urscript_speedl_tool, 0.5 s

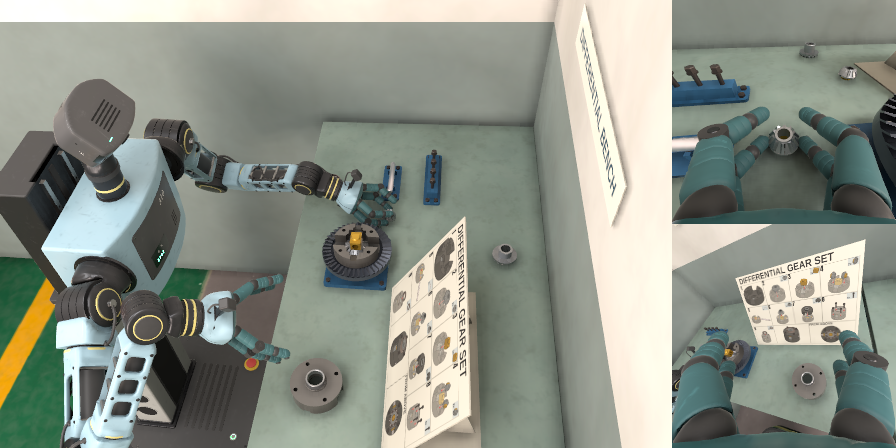R -182 911 593, 84 48 25, 9 33 -94, 112, tips 19 -66 131, 19 66 131, -19 66 131, -19 -66 131. L 32 1192 1086, 90 38 -23, -25 0 -97, 30, tips 19 23 131, 19 -23 131, -19 -25 132, -19 25 132. Base. Camera 1223, -6 75 66, 100 8 0

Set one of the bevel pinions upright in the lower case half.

speedl(in_tool([0.000, -0.001, 0.000, 0.00, 0.00, 0.00]), a=5) # right
rq_move(0) # right
set_thumb([0.000, 0.000, 0.000]) # right
set_index([0.000, 0.000, 0.000]) # right
set_middle([0.000, 0.000, 0.000]) # right
set_ring([0.000, 0.000, 0.000]) # right
speedl(in_tool([0.109, 0.043, -0.058, -0.53, -0.64, 0.33]), a=5) # left
rq_move(188) # left
set_thumb([0.000, 0.000, 0.000]) # left
set_index([0.000, 0.000, 0.000]) # left
set_middle([0.000, 0.005, 0.000]) # left
set_ring([0.000, -0.005, -0.001]) # left
set_base([0.000, 0.000, 0.000])
